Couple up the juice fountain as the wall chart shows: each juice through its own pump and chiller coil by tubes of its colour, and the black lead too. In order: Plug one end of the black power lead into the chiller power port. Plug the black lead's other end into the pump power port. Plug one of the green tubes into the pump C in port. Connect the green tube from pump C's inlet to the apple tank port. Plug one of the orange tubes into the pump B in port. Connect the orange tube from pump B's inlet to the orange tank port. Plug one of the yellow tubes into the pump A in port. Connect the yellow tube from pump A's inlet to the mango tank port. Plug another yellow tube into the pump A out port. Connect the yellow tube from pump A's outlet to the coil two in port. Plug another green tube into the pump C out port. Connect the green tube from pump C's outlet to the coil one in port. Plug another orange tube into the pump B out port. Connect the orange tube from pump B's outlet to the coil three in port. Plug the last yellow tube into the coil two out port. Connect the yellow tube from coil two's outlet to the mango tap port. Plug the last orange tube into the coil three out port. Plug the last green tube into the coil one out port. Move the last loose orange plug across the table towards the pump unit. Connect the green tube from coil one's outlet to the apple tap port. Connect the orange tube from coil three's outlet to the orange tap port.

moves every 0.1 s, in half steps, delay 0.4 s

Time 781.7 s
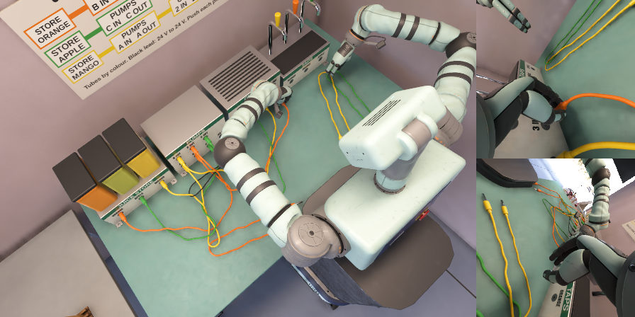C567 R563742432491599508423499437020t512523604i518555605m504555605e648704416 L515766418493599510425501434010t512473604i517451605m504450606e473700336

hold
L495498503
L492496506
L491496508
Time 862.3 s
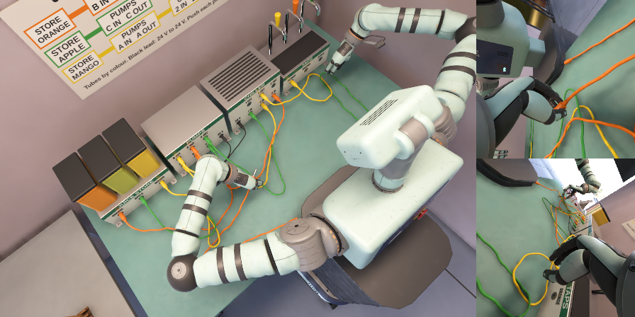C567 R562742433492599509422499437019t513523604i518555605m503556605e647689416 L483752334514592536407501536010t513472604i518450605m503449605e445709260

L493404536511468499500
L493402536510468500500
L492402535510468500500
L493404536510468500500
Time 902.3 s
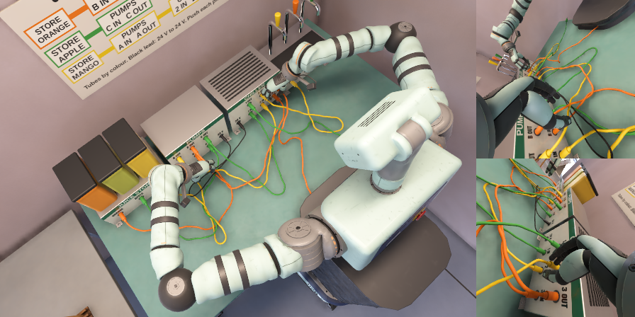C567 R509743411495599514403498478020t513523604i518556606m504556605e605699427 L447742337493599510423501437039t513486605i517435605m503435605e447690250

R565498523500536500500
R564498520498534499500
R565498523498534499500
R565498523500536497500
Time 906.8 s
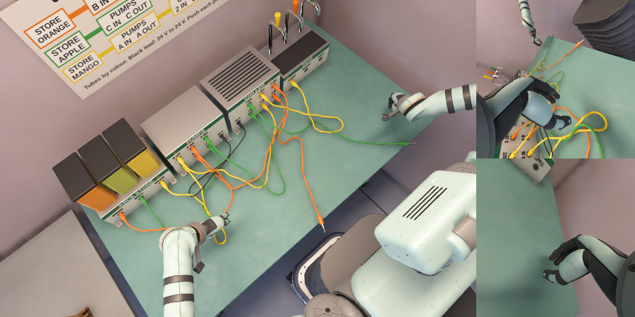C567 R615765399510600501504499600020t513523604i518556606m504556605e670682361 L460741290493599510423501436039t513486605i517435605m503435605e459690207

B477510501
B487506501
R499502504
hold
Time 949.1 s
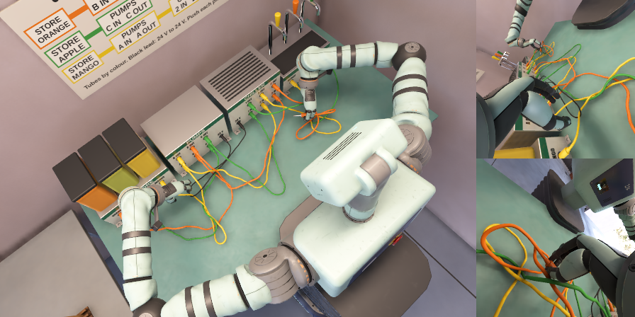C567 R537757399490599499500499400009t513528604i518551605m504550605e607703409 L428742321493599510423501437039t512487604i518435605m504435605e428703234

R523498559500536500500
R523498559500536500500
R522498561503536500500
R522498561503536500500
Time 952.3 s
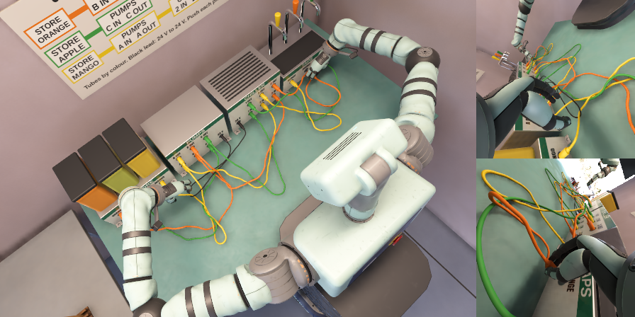C567 R547766447488598514422499438010t513529604i518550605m504551605e617706406 L428742321493599510423501437039t512487604i518435605m504435605e428703234

R497498503t505534481i498478489m500487493
R494498508t506539476i498474486m500484492
R491498511t506539475i498473486
R490496515e483518504
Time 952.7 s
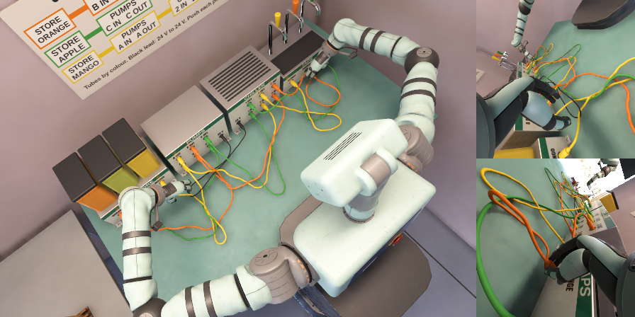C567 R547766447488598514422499438010t513529604i518550605m504551605e616706406 L428742321493599510423501437039t512487604i518435605m504435605e428703234

R489498517i498473485m500484492e482520503
R487498518t505539475i498472485e478516505
R485498518e478514505
R487498518e481512504
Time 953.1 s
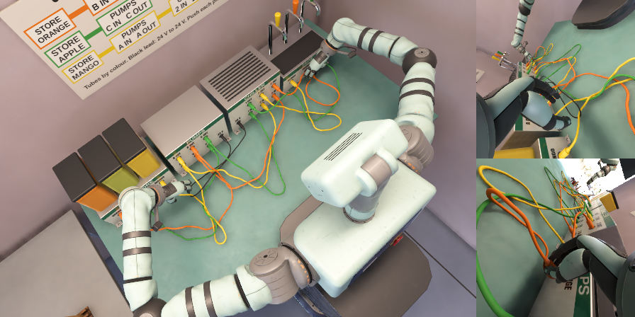C567 R546766449488598514422499438008t514530604i518550605m504551605e614707407 L428742321493599510423501437039t512487604i518435605m504435605e428703234

R489498517
hold
hold
R496498507t503539476m504484493
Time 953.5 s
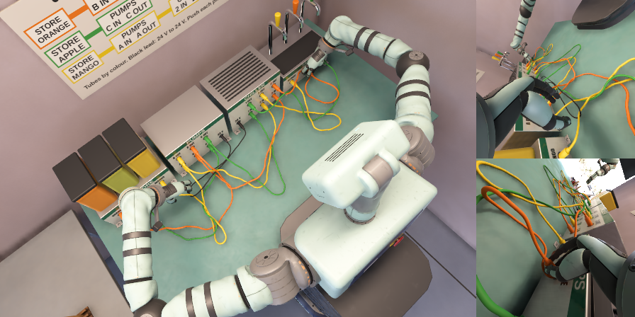C567 R544766451488598514422499437008t515530604i519550605m500550605e611710407 L428742320493599510423501437039t512487604i518435605m504435605e428703234

R500498503t500530485i498479490m503488495
R500500500t498510496i499493497m501498498
Rt496495500i499504500m499505500
Rt496493500i500506500m500506500
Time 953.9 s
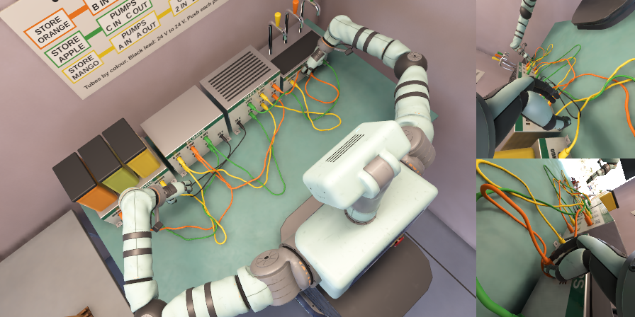C567 R544766451488598514423499437008t517530604i519550605m500550605e610711408 L429742320493599510423501437039t512487604i518435605m504435605e428703234

Rt495492500i500506500m500506500
R503496497498500499500t498495500m500505500
R506494490497500497500t499498500i500501500
R509494484495500496500t500501500i500499500m500504501
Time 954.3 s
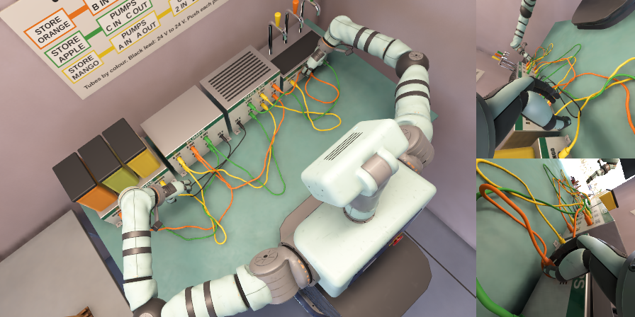C567 R544766451488598514422499437011t516528604i518552605m503552605e612711407 L428742321493599510423501437039t512487604i518435605m504435605e428703234

R511496483495498496500
R509496486495498496500m500500501
R506496490495498496500m500498500
R505498494
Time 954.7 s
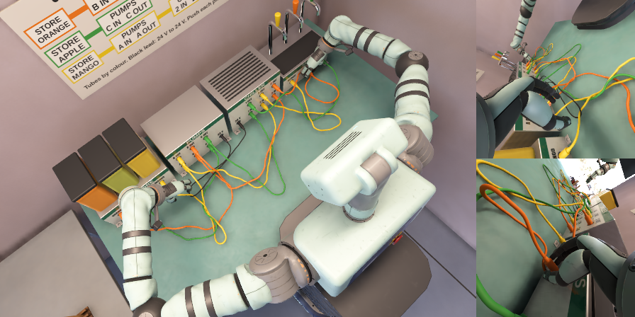C567 R544766451488598513422499438023t512522604i518557605m503556605e612710407 L428742321493599510423501437039t512487604i518435605m504435605e428703234

hold
Rm500499500
hold
Rt500501500i500498500m500497500
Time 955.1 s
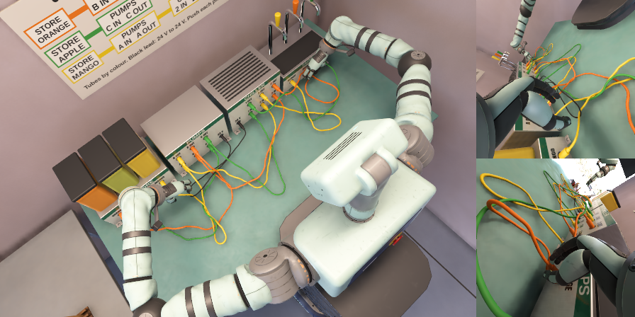C567 R546766448491599510423499437022t512523604i518556605m503558606e613710407 L428742321493599510423501437039t512487604i518435605m504435605e428703234

R500496497t500504500i500496500m500495500
R500496497499500502500i500495500m500495500
Ri500495500m500495500
Rt500503501i500495500m500494500
Rt500503501i500495500m500494500
Rt500504500i500495500m500500499
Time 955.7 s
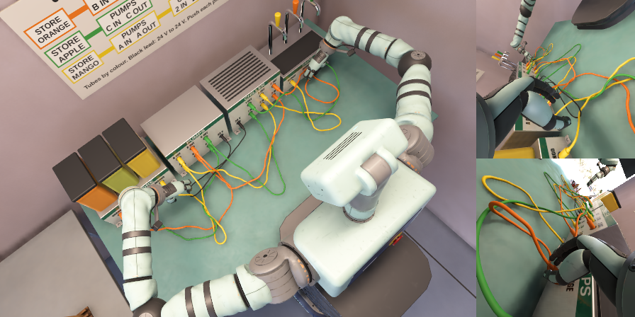C567 R547766448492599509423499437018t512524604i518554605m503554605e613710407 L428742321493599510423501437039t512487604i518435605m504435605e428703234

Rt500501500i500495500
Rt500502499i500495500m500498499
R500498503t502518493i499490495m500491497
R498498506t504533483i498480488m501486494
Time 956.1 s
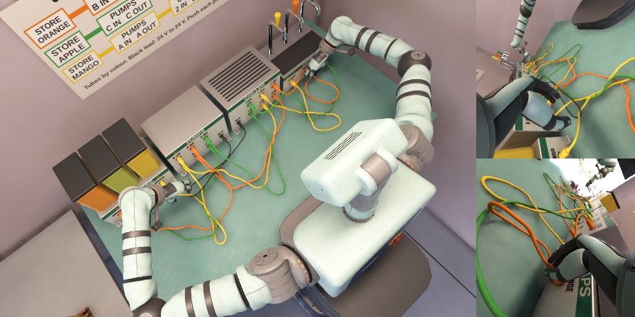C567 R547766447491599509423498436009t512527605i518548605m503549606e613710407 L428742321493599510423501437039t512487604i518435605m504435605e428703234

R494498510t506542473i498473482m501483491
R488496514t506540474i498473483
R487496515m500482491
R486498517
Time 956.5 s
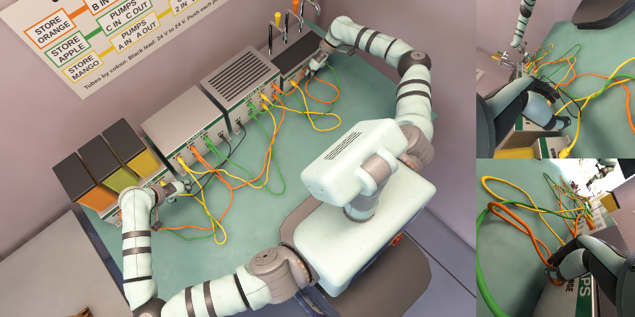C567 R547766448491599508423498436006t513529604i518545606m503549606e613710407 L428742321493599510423501437039t512487604i518435605m504435605e428703234

R486498517
R487496515502502501500
hold
hold
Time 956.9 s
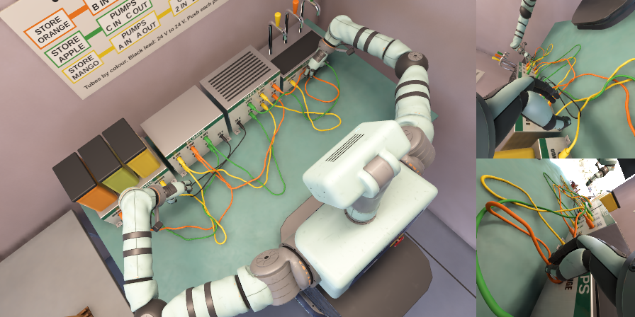C567 R546766448491599508423499436003t514532604i518546606m504550606e610711408 L429742320493599510423501437039t512487604i518435605m504435605e428703234

R494498508t503535478i497474485m501483491
R499498502t500519491i498487493m500492495
R499498502t498498499i500503498m501502498
Rt498490501i500509500m502506499
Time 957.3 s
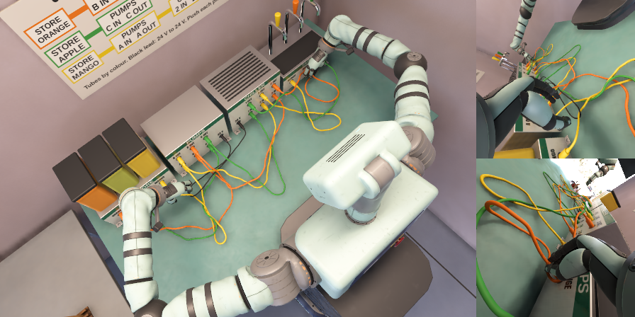C567 R546766449492599508423499436003t515533604i518547606m504550606e610711408 L429742320493599510423501437039t512487604i518435605m504435605e428703234

R496496502t497489501i501510500m501506500
Rt495489501m501505500
R504496493t497495500i500503500m501502500
R510496488t499500500i500500501
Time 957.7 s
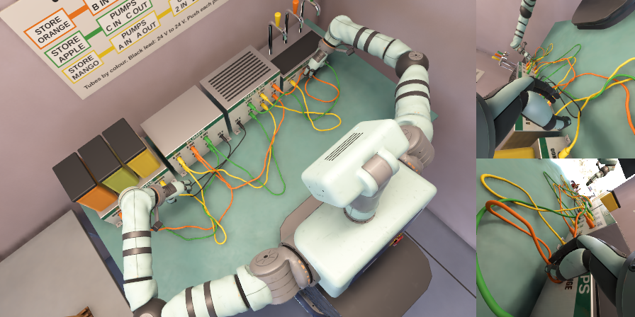C567 R546766449491599509423499436005t515532604i517548605m502551605e611710407 L428742321493599510423501437039t512487604i518435605m504435605e428703234

R512496486t501502500i500499500m500499500
R510496488
R508498491
hold
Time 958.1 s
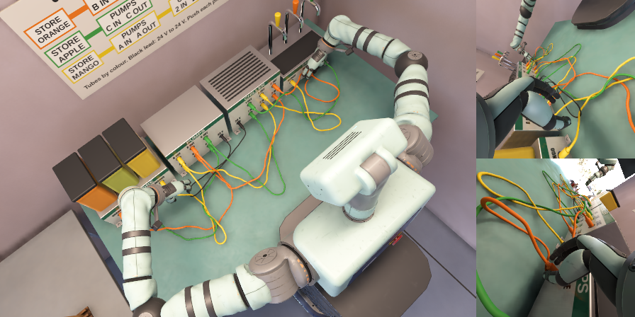C567 R546766449491599509423499437024t512520604i518557605m504557605e612710407 L428742321493599510423501437039t512487604i518435605m504435605e428703234

hold
hold
R496496505t500505500i500496500m500495500
R492496509
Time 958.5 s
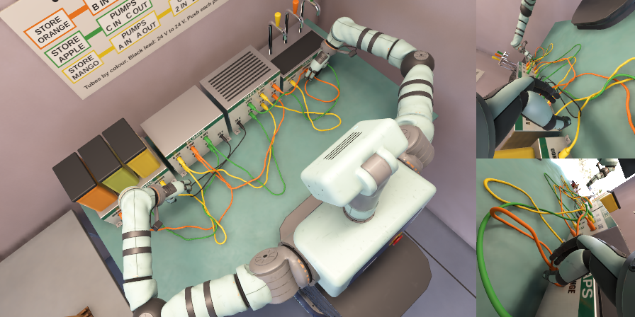C567 R548766446491599509422499437022t513522604i518556605m504556605e615709406 L428742321493599510423501437039t512487604i518435605m504435605e428703234

R493498505i500496500m500495500
Rt500504500i500496500m500495500
Rt500504500i500496500m500495500
Rt500504500i500496500m499500500
